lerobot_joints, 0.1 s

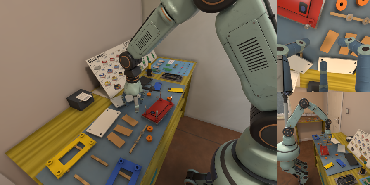R joints 5 21 105 0 45 -77, 457 -45 122, 0 -1 -100, 31 95 -1, 68, tips 0 -42 147, 37 21 146, -37 21 146. Torso joints 243. Base. Camera 160 396 575, 43 -70 -58, -87 -49 -5
{"j1.pos": 5.2, "j2.pos": 20.8, "j3.pos": 105.0, "j4.pos": 0.5, "j5.pos": 44.9, "j6.pos": -77.2, "grip.pos": 48, "thumb_x.pos": 0.0, "thumb_y.pos": -42.0, "thumb_z.pos": 146.6, "index_x.pos": 36.7, "index_y.pos": 20.9, "index_z.pos": 146.3, "middle_x.pos": -36.9, "middle_y.pos": 21.0, "middle_z.pos": 146.5, "t1.pos": 243.3, "forward.pos": 0.0, "left.pos": 0.0, "turn_left.pos": 0.0}

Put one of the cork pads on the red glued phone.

{"j1.pos": 2.1, "j2.pos": 25.3, "j3.pos": 101.7, "j4.pos": 0.3, "j5.pos": 43.3, "j6.pos": -78.5, "grip.pos": 48, "thumb_x.pos": 0.0, "thumb_y.pos": -42.2, "thumb_z.pos": 146.7, "index_x.pos": 37.0, "index_y.pos": 20.6, "index_z.pos": 146.7, "middle_x.pos": -37.3, "middle_y.pos": 21.1, "middle_z.pos": 146.5, "t1.pos": 243.3, "forward.pos": 0.0, "left.pos": 0.0, "turn_left.pos": 0.0}
